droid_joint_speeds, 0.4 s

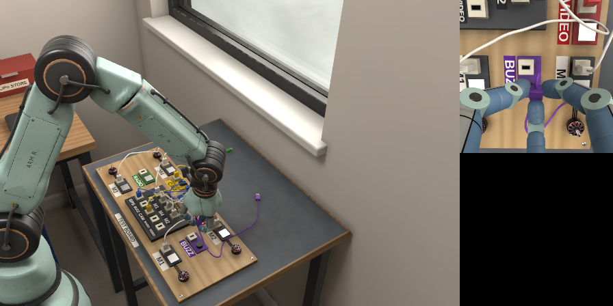R joints 41 16 118 27 48 -10, 317 -217 93, 8 23 -97, 64 -76 -12, 13, tips 0 -14 147, 12 7 146, -14 8 147. Torso joints 228. Base. Camera -279 -744 934, 64 46 -61, 58 -81 0

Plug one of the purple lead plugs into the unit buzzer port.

[-0.04, 0.00, -0.02, -0.09, 0.01, -0.09, 1.00, 0.000, 0.000, 0.000, 0.000, 0.000, 0.000, 0.000, 0.000, 0.000, 0.000, 0.000, 0.000, 0.000]
